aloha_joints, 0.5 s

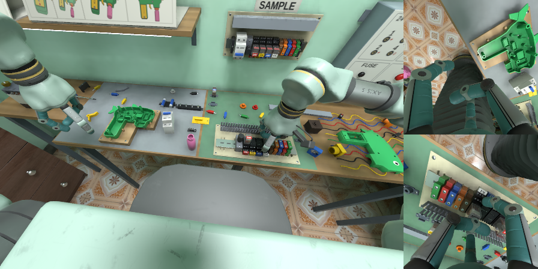R joints 88 45 -84 128 -130 120 133, 390 -194 56, 2 -5 -100, 1 100 -5, 46, tips 0 26 109, 29 16 147, -29 16 147. L joints 141 80 -123 126 -116 123 2, 324 401 147, 0 0 -100, 100 0 0, 60, tips 0 -28 106, 38 -22 147, -37 -22 146. Torso joints 250. Base. Head 7 55. Camera 96 10 475, 57 7 -82, 12 -99 0
[2.466, 1.401, -2.154, 2.204, -2.029, 2.151, 0.039, 0.42, 0.000, -0.028, 0.106, 0.038, -0.022, 0.147, -0.037, -0.022, 0.146, 1.541, 0.786, -1.463, 2.234, -2.275, 2.098, 2.314, 0.32, 0.000, 0.026, 0.109, 0.029, 0.016, 0.147, -0.029, 0.016, 0.147, 0.250, 0.000, 0.000, 0.000, 0.122, 0.953]

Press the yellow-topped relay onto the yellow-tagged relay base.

[2.466, 1.402, -2.154, 2.204, -2.029, 2.151, 0.039, 0.42, 0.000, -0.028, 0.106, 0.038, -0.022, 0.147, -0.037, -0.022, 0.146, 1.588, 0.787, -1.444, 2.224, -2.237, 2.130, 2.289, 0.33, 0.000, 0.026, 0.109, 0.030, 0.016, 0.148, -0.029, 0.017, 0.147, 0.250, 0.000, 0.000, 0.000, 0.122, 0.953]
